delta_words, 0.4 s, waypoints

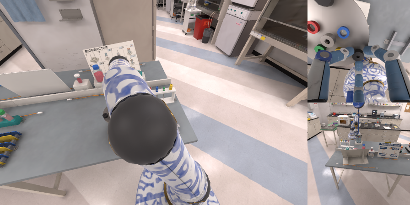R -122 486 385, 0 100 -1, 99 0 -13, 26, tips 0 -19 145, 18 9 146, -20 12 147. Base. Head -12 48. Camera 690, 0 74 67, 100 0 0

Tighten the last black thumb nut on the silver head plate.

R down 1 ccw 53 open 1t500500500i500500500m500500500
